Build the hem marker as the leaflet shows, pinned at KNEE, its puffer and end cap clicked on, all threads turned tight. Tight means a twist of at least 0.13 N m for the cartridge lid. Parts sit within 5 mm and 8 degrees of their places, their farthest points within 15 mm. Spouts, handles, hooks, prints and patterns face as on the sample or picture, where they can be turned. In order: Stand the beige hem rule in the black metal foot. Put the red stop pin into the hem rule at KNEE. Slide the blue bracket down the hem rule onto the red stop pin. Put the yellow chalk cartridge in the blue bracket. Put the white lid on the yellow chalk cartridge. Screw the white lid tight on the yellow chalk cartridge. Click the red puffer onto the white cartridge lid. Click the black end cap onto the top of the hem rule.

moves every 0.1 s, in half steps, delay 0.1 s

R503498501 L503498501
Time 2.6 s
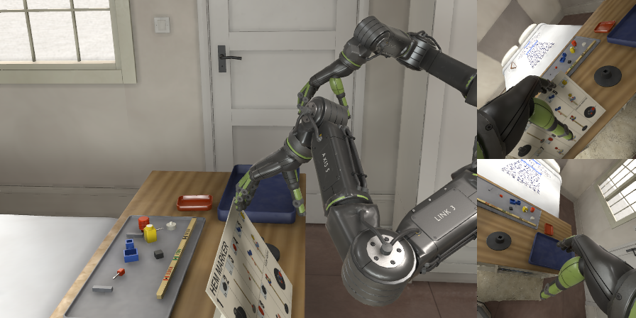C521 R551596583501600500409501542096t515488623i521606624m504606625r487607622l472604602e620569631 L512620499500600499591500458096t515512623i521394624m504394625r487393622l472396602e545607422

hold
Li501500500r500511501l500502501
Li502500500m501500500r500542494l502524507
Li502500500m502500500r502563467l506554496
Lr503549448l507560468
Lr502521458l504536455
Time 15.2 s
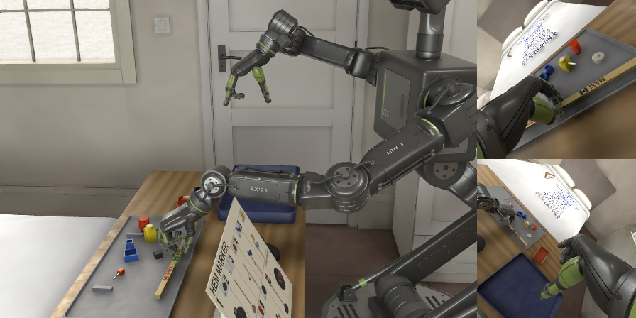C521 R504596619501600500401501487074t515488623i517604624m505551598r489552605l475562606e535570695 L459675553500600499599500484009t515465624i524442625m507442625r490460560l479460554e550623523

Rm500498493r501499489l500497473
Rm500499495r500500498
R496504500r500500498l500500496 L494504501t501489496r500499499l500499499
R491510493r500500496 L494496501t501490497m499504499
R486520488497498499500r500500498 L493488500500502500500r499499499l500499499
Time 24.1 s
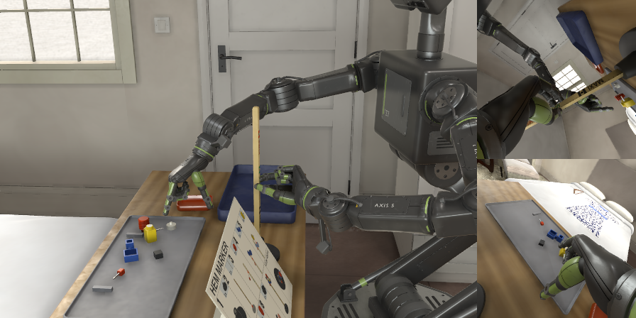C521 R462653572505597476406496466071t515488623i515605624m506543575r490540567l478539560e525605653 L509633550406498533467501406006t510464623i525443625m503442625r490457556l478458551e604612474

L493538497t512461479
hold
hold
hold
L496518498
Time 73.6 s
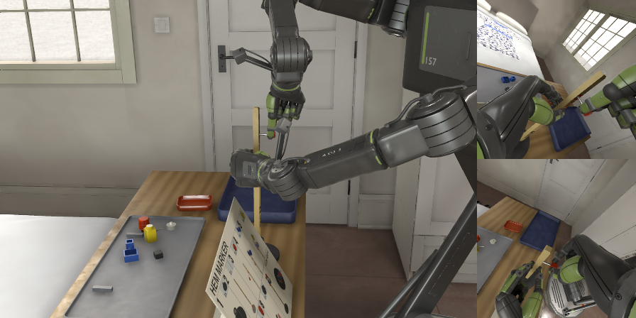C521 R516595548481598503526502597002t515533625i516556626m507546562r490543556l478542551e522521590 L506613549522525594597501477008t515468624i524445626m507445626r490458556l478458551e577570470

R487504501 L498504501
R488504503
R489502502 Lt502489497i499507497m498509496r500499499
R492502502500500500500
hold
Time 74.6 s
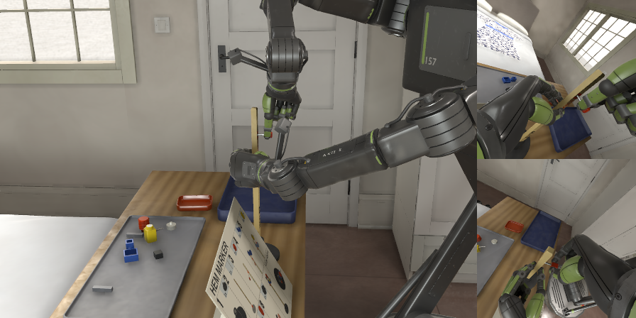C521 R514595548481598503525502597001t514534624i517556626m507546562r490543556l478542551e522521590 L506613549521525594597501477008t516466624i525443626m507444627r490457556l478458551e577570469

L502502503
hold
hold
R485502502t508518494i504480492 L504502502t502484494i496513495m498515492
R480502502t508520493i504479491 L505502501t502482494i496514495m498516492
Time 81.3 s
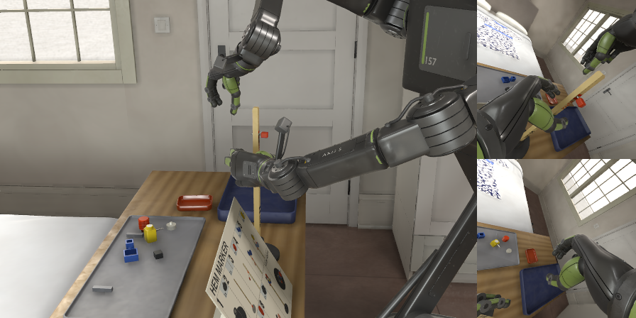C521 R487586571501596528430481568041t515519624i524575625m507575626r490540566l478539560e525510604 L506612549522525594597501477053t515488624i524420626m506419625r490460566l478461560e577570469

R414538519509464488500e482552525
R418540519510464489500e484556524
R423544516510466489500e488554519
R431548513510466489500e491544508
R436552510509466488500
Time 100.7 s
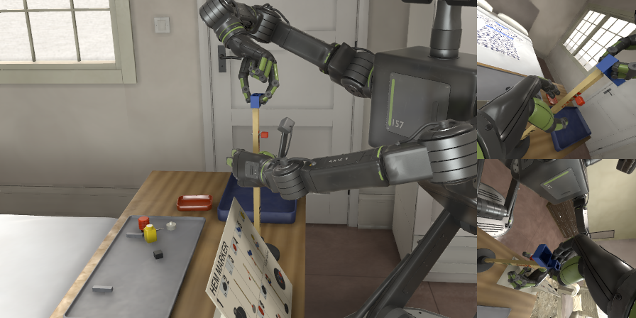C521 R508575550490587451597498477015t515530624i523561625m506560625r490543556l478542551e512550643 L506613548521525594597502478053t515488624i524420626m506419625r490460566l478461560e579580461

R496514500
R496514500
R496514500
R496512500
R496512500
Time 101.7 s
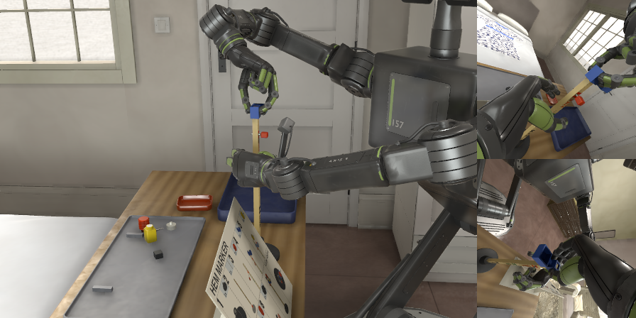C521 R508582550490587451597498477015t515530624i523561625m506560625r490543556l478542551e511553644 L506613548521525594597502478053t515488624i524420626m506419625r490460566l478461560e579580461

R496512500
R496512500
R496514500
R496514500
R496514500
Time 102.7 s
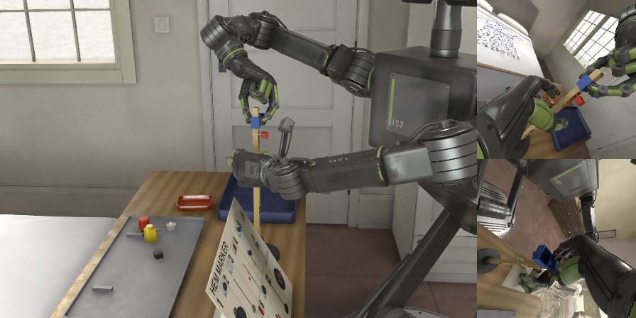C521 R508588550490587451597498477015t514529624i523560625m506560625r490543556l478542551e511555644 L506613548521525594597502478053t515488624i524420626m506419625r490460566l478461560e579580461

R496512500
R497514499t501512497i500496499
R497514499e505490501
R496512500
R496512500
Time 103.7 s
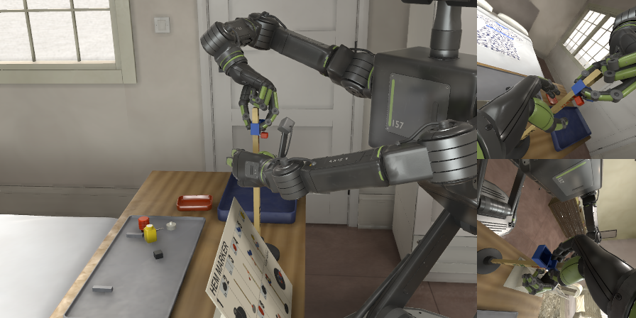C521 R508591550490587451597498477015t514530624i524560625m506560625r490543556l478542551e511556645 L506613548521525594597502478053t515488624i524420626m506419625r490460566l478461560e579580461

hold
Rt502511497i499495498
Rt502510497m500494497
Rt501505499i500498499m500497499
R496502500t499500500i500501500m500501500
Rt499498500i500503500m500503500
Rt500496500i500505500m500505500
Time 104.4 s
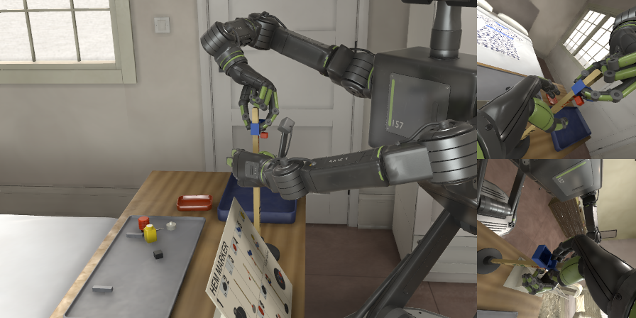C521 R508591550490587451597498477017t514528624i524560625m507561625r490543556l478542551e511556645 L506613548521525594597502478053t515488624i524420626m506419625r490460566l478461560e579580461

Rt500494500i500508500m500508500r500499502l500499501
Rt501497500r500499504l501497503
R497500502l501498504
R498498504r500498507l501499506
R497492507t500501500r500499506
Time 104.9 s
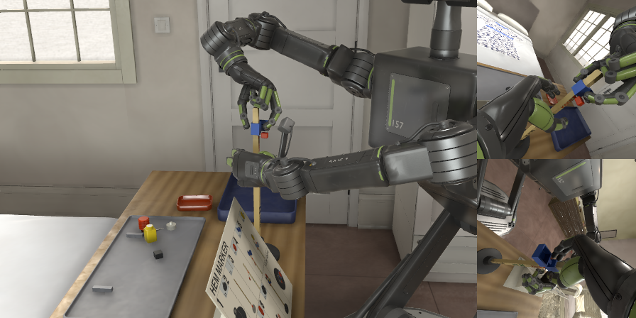C521 R508591550490587451597498477031t515524624i524569625m507569625r490542559l478540553e511556645 L506613548521525594597502478053t515488624i524420626m506419625r490460566l478461560e579580461

R497480511r500499505l500500504
R497468514500502500500t500498500i500503500m500503500
R492452514502508499500t500491500i500509500m500509500
R488438512502514499500t500491500
R480428505502518499500
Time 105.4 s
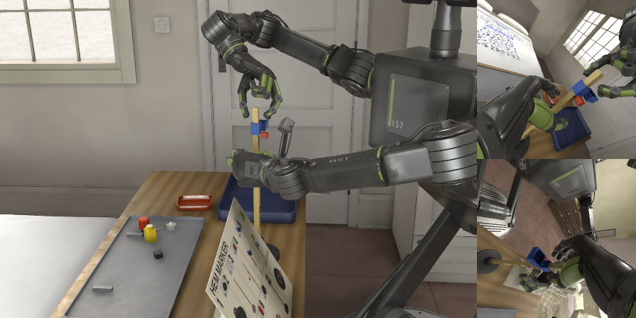C521 R508583553489587452597498475037t515521624i524573625m507573625r490540566l478540559e513554647 L506613548521525594597502478053t515488624i524420626m506419625r490460566l478461560e579580461

R473424498503524498500
R464442494503526498500e513462490
R456470496504526500500
R447508501503522501500
R443542506502518499500
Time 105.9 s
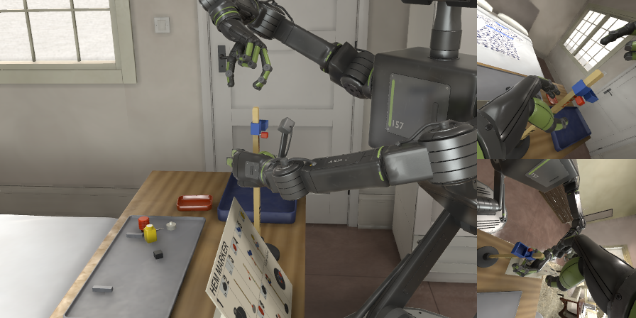C521 R501567553480588457589498455048t515515624i524578625m507578625r490540566l478540559e515548645 L506613548521525594597502478053t515488624i524420626m506419625r490460566l478461560e579580461

R438566509502516499500
R435578508502514499500
R435582508502514499500
R436584510501514502500
R437584512501514502500e496516505
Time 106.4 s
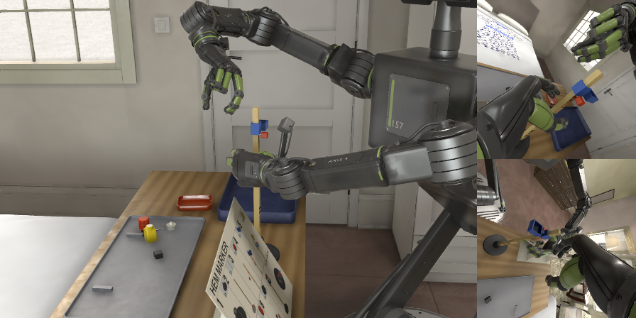C521 R485583555475589462581498442048t515515624i524578625m507579625r490540566l478540559e512554645 L506613548521525594597502478053t515488624i524420626m506419625r490460566l478461560e579580461

R437584512502514499500
R437584512502512499500e490528499
R438588514502512499500e487538498
R442588516501512502500e491532501
R446588518501512502500e496522500
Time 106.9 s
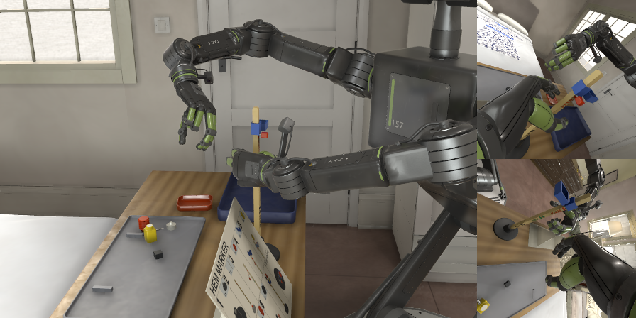C521 R468605558471590467574499432048t515515624i524578625m507579625r490540566l478540559e508562643 L506613548521525594598502478053t515488624i524420626m506419625r490460566l478461560e579580461

R447588520502512499500
R447588520502512499500
R447590520500512500500
R447590520500512500500
R447590520503512501500
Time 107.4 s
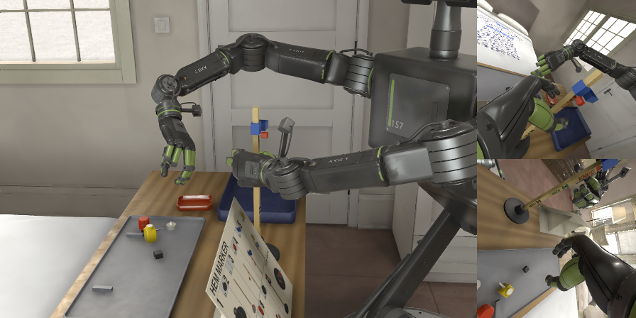C521 R454628564468590471565499424048t515515624i524578625m507579625r490540566l478540559e505570639 L506613548521525594598502478053t515488624i524420626m506419625r490460566l478461560e579580460

R447590520503512501500
R450588518502510499500
R455586518502510499500
R463574515501508502500
R471560510501506502500
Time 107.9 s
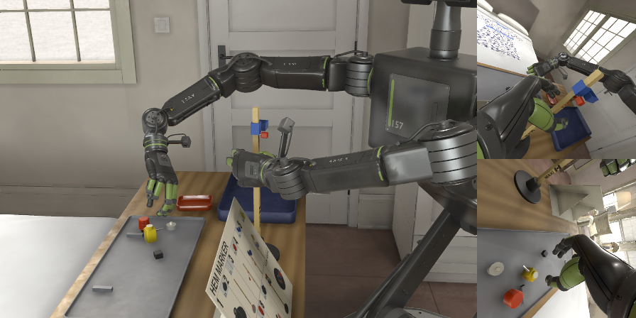C521 R442651568466591476557500418048t515515624i524578625m507579625r490540566l478540559e500583630 L506613548521525594598502478053t515488624i524420626m506419625r490460566l478461560e579580460

R480544505
R488530503
R492516502
hold
hold
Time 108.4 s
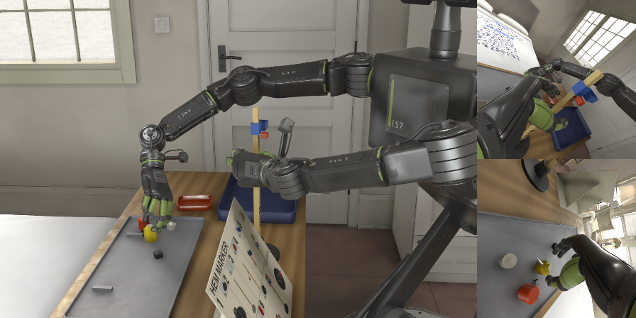C521 R438661570464590477555501416048t515515624i524578625m507579625r490540566l478540559e500589625 L506613548521525594597502478053t515488624i524420626m506419625r490460566l478461560e579580460

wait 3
R494506501
hold
hold
R491508501499504498500t500503500i500498500m500497500
R491510501500508500500t500504500m499498500
R491516501500510500500t501509499i500496500m499496499r500500498l501500498
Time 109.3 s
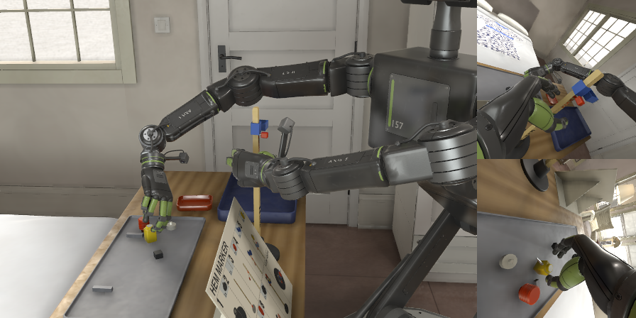C521 R438662570464590477553500415046t515516624i524577625m507577625r490540566l478540559e500589625 L506613548521525594597502478053t515488624i524420626m506419625r490460566l478461560e579580460

R489520502500512500500t500502500i500499500m500499500r500500499l501499500
R489528502500510500500t500498500r500500501
R491530501r500500501
R493522500l500500501
R494514501t500504500i500496500m500495500
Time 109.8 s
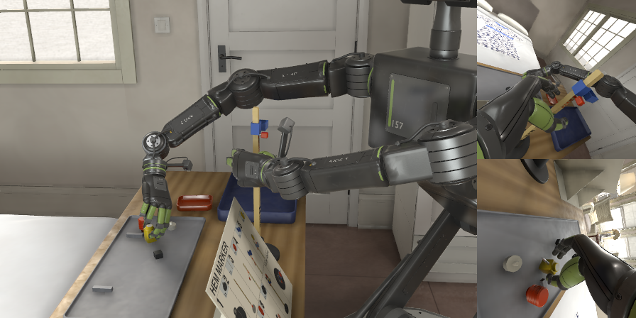C521 R437666570462590480547500412042t515518624i524576625m506576625r490540566l479539559e500591626 L506613548521525594597502478053t515488624i524420626m506419625r490460566l478461560e579580460

R491510505
R491508508t500505500i500496500m500495500
R491508505t500504500i500496500m500495500
R492508502t500504500i500496500m500495500
Rt500504500i500496500m500495500
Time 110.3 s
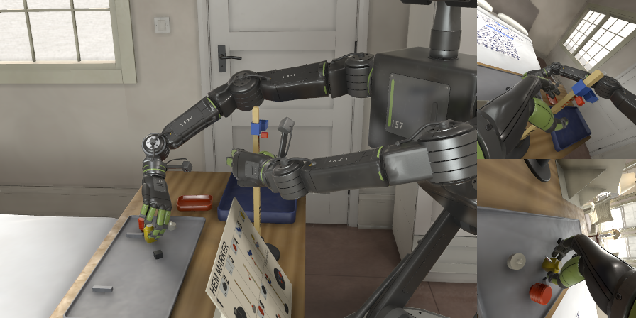C521 R437668571462590480547500412030t515524624i524570625m506568625r490540566l479539560e500593625 L506613548521525594597502478053t515488624i524420626m506419625r490460566l478461560e579580460

Rt500504500i500496500m500495500
Rt500501500i500496500m500497500
Rt500499500i500496500m500500499
Rt500502500i500501500m500498499
R491506501501502497500t500507499i499500500m500496499r500500499l500500499
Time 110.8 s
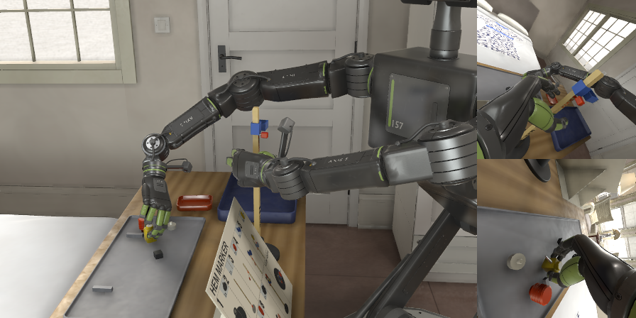C521 R437668571462590480547500412025t515525625i524565625m506565625r490540566l479539560e500593625 L506613548521525594597502478053t515488624i524420626m506419625r490460566l478461560e579580460

Rt501512497i499498499m500494498r500500497l501500498
Rt501513497i499495499m499493498l501500497
Rr500500497
Ri500494498r500500497l501500497
Rr500500497
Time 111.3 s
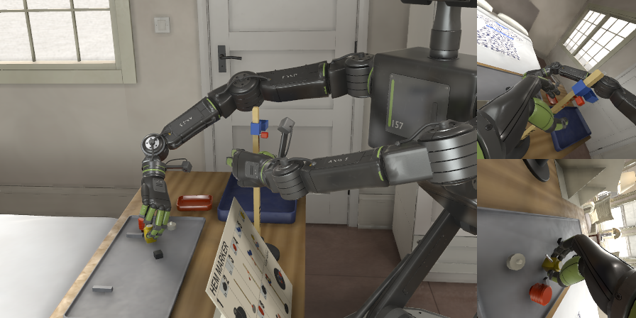C521 R437668571463591481546500411022t515527624i523565625m506564626r490540563l479539556e500593624 L506613548521525594597502478053t515488624i524420626m506419625r490460566l478461560e579580460

R494504501r500500497l500500498
R494498501i499495499r500501497l500500498
R494488501
R499470498500496500500t500512497r500501498l500501498e503456528
R506452494500494500500
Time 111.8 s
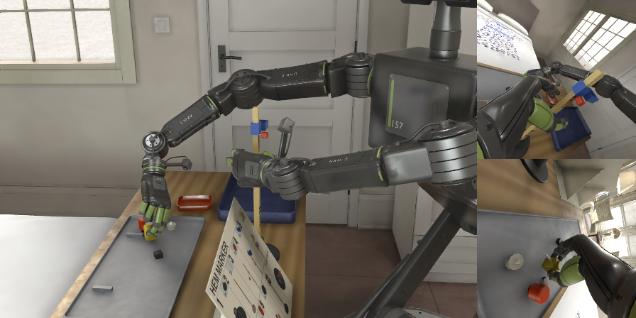C521 R437666571463591481546500411022t515527624i523565625m506564626r490540559l479539553e500592626 L506613548521525594597502478053t515488624i524420626m506419625r490460566l478461560e579580460

R515434491500492500500
R526422489501490502500m500493497r499501499l500501499
R531414486502486503500
R535410484503484501500
R536410483503484501500r500501499l500501499
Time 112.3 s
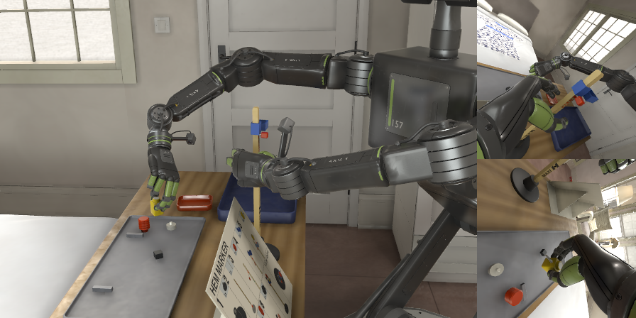C521 R445644568463590478555502417022t515527624i523565625m506564625r490541557l478541551e502578635 L506613548521525594597502478053t515488624i524420626m506419625r490460566l478461560e579580460

R537410485501484502500
R538410486501484502500
R539410488503484501500
R543412493504484502500
R547414500501484502500
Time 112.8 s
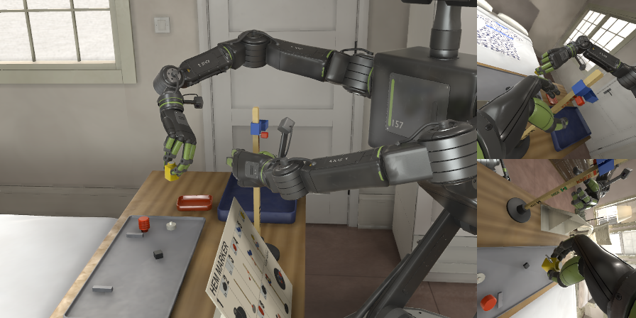C521 R457619565464590474567506426022t515527624i523565625m506564625r490542556l478542551e506567642 L506613548521525594597502478053t515488624i524420626m506419625r490460566l478461560e579580461

R550418510501484502500
R553422515503484501500
R557422517502484499500
R558420519502484499500
R557422522502484499500
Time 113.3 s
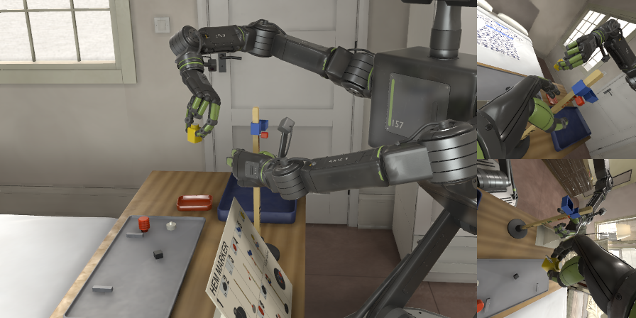C521 R473597568466589470577508437022t515527624i523565625m506564625r490542556l478542551e512562650 L506613548521525594597502478053t515488624i524420626m506419625r490460566l478461560e579580461

R558422519502484499500
R560432511502482499500
R563442500501480497500
R567460483499476494500
R570476470498472492500e501476490
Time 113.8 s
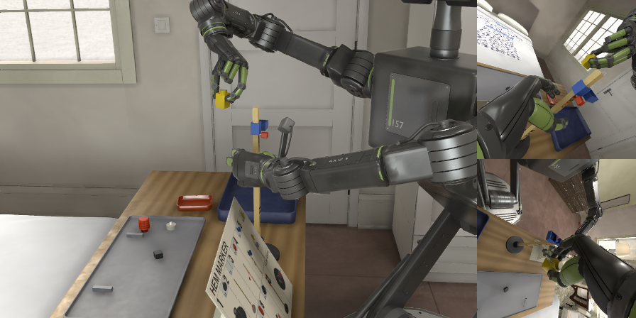C521 R491578571472590466587509451022t515527624i523565625m506564625r490542556l478542551e516559654 L506613548521525594597502478053t515488624i524420626m506419625r490460566l478461560e579580461

R567498460498470492500e497476483
R560512457497472490500
R546520463498478492500
R530522475499486494500
R513522487500492496500
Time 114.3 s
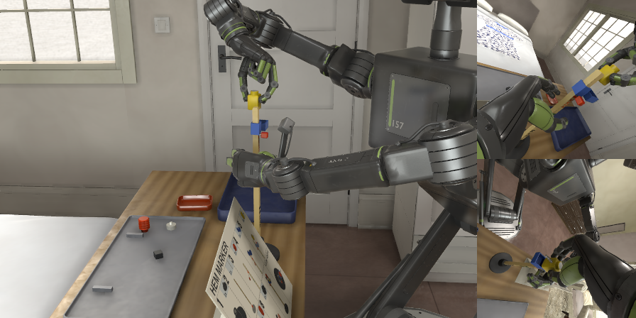C521 R509578561486590460596503473022t515527624i523565625m506564625r490542556l478542551e514555649 L506613548521525594597502478053t515488624i524420626m506419625r490460566l478461560e579580461

R502518496t499511497i500496499r500501500
R497510499
hold
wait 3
R495500499
hold
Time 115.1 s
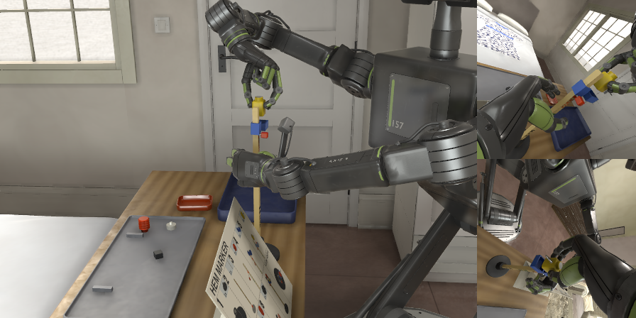C521 R510581560488591459597501475022t514527624i524565625m506564625r490543556l478542551e513556649 L506613548521525594597502478053t515488624i524420626m506419625r490460566l478461560e579580461

hold
hold
R497504502498500501500
R497510502496500500500
R498512501
R499514503496500498500
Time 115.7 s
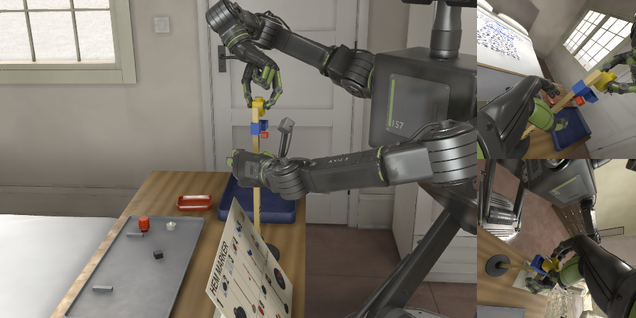C521 R510582559488590458597501475022t514527624i524565625m506564625r490543556l478542551e513556649 L506613548521525594597502478053t515488624i524420626m506419625r490460566l478461560e579580461

R499514503496500498500
R498514501496500500500
R498512501
R498512501
R496512500499500498500
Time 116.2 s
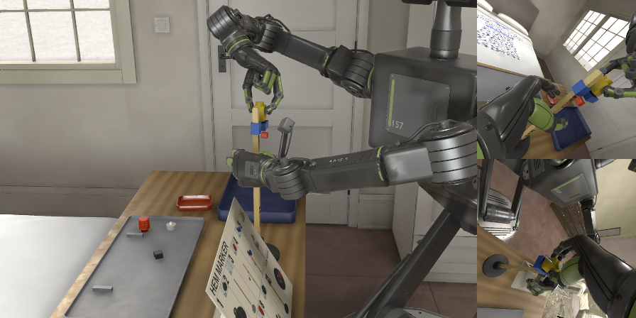C521 R511584560488589455597500475022t514527624i524565625m506564625r490543556l478542551e514559651 L506613548521525594597502478053t515488624i524420626m506419625r490460566l478461560e579580461

R496512500t501512497m500492497
R496512500
R496514500
R496514500
R496514500
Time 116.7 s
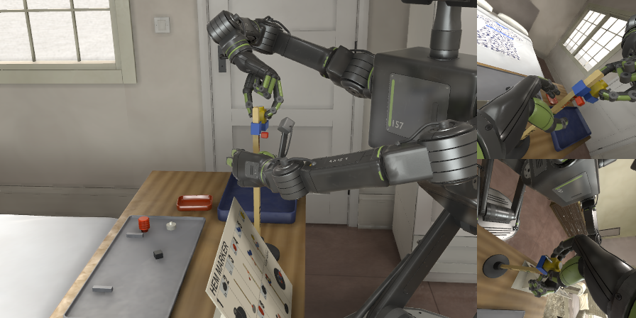C521 R511587560489588455597500475022t515527624i524565625m506564625r490543556l478542551e514560652 L506613548521525594597502478053t515488624i524420626m506419625r490460566l478461560e579580461

R496512500
R497512499
R497512499
R496502500
hold
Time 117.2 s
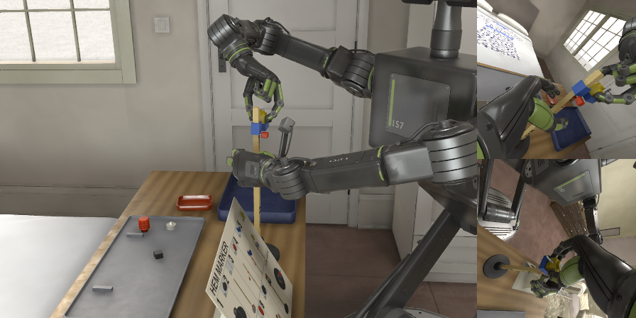C521 R511589560489588455597499475022t514527624i524565625m506564625r490543556l478542551e514561652 L506612548521525594597502478053t515488624i524420626m506419625r490460566l478461560e579580461

hold
hold
hold
hold
R496502500t501507498i500498499m500495498
Rt500501500i500499500m500499500
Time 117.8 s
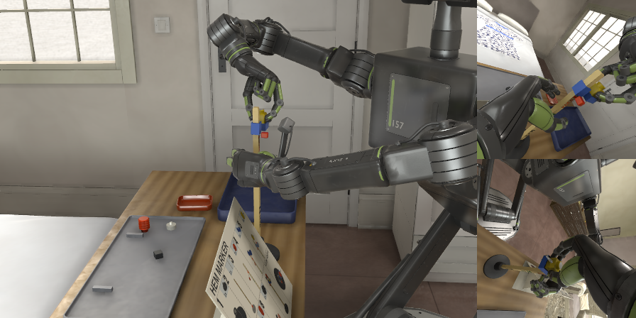C521 R511589560489589455597499475022t515527624i524565625m506564625r490543556l478542551e514561652 L506613548521525594597502478053t515488624i524420626m506419625r490460566l478461560e579580461

Rt500498500i500502500m500502500
Rt500497500i500504500m500504500
Rt500494500i500507500m500509500r500499501l500499501
Rt500495500r500500503l501497503
Rt500498500r500499504l500499504
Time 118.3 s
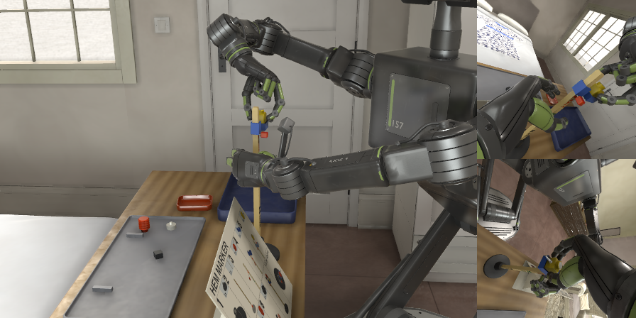C521 R511589560489589455597499475034t515521624i524570625m507571626r490542557l478541551e514561652 L506613548521525594597502478053t515488624i524420626m506419625r490460566l478461560e579580461

R496500500r500497504l501499503
R498494504m500500499r500497504l501500505
R498488508t500498500i500503500m500502499r500498504
R499480514m500502500r500500502l500500504
R501474518501498502500r500500502l500500502
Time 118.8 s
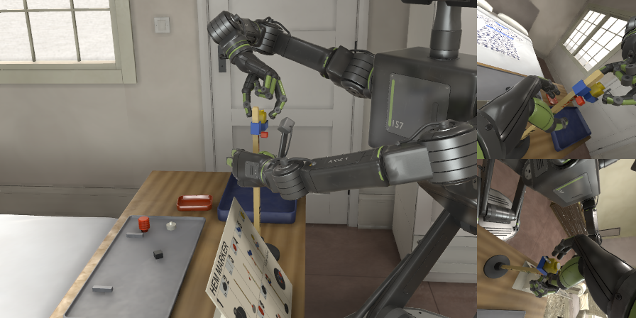C521 R511587561489589455597500475040t515520624i524574625m507575625r490539564l479539558e514561652 L506613548521525594597502478053t515488624i524420626m506419625r490460566l478461560e579580461

R502476522505492504500
R502482527509486507500r500501502
R504494530511480510500
R505506532513474513500
R506516534515472514500
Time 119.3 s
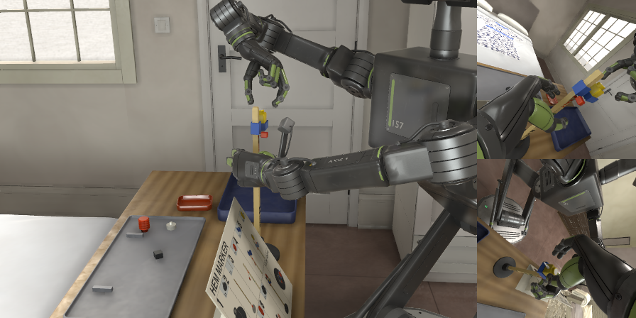C521 R513582568488590459599507487042t515519624i524575625m507576625r490540566l479539559e515559653 L506613548521525594597502478053t515488624i524420626m506419625r490460566l478461560e579580461

R506518534515472514500
R506520534515470514500
R505520532516470516500
R505520532516470516500
R502520531515470514500
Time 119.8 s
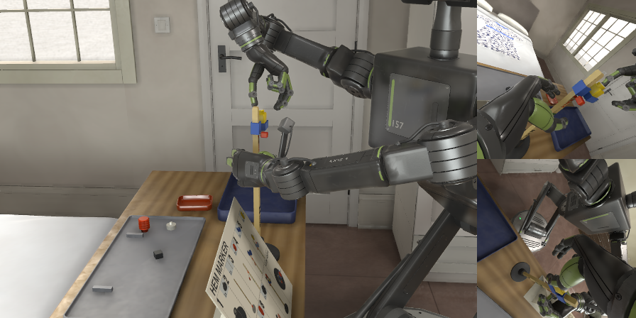C521 R515587578484594468596522516042t515519624i524575625m507576625r490540566l479539559e515559653 L506613548521525594597502478053t515488624i524420626m506419625r490460566l478461560e579580461

R493526527514470512500
R480534521512470509500e499490494
R463546513510470506500
R446554504507470503500
R432564496505470501500
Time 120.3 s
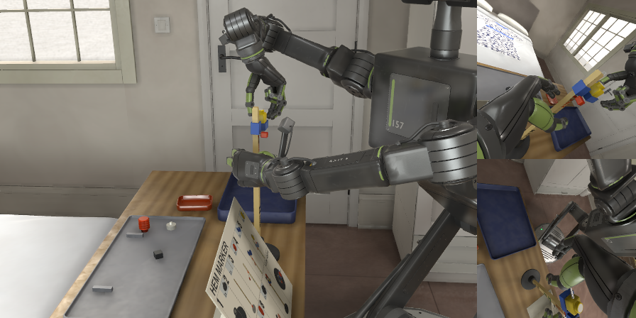C521 R511596583483595474585527545042t515519624i524575625m507576625r490540566l479539559e514558651 L506613548521525594597502478053t515488624i524420626m506419625r490460566l478461560e579580461

R422568491506470499500
R419570490505470497500
R419570490503472498500
R419570490503472498500
R417572489503470498500e476506452
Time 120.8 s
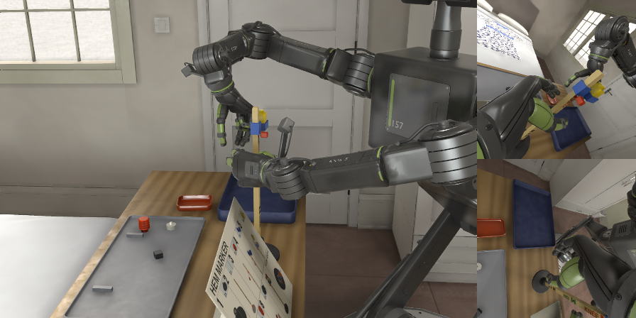C521 R493612581491596474572524565042t515519624i524575625m507576625r490540566l479539559e507562642 L506613548521525594598502478053t515488624i524420626m506419625r490460566l478461560e579580461

R417572489503470498500e476504444
R419570490504470500500
R426570493507468500500
R432568499507468500500
R438566505508468502500
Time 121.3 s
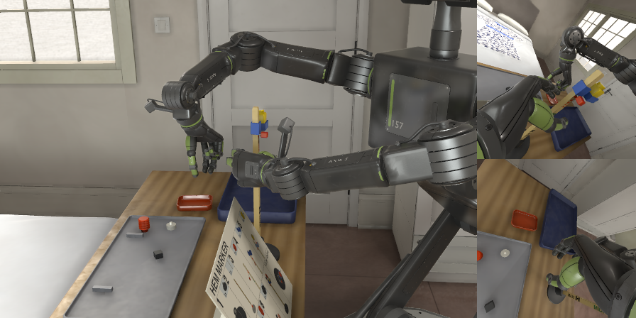C521 R471632579501598478548518586042t515519624i524575625m507576625r490540566l479539559e500566626 L506613548521525594598502478053t515488624i524420626m506419625r490460566l478461560e579580461

R443564511509468504500
R448562515512466504500
R452560517513466506500
R455560518513466506500
R455562518512466504500
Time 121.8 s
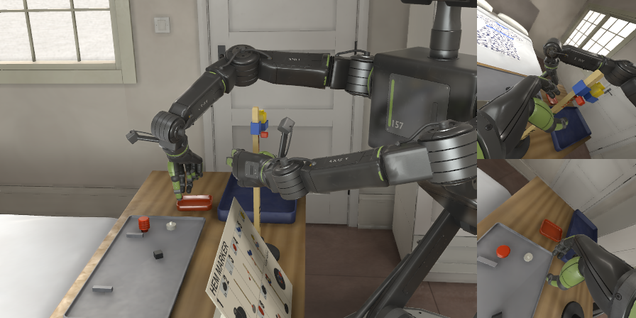C521 R458648583503599490519510598042t515519624i524575625m507576625r490540566l479539559e497573615 L506613548521525594597502478053t515488624i524420626m506419625r490460566l478461560e579580461

R458562516512468504500
R464560514510474506500
R473554509508480505500
R479546508505486501500e501520497
R488532503503494501500e501518506
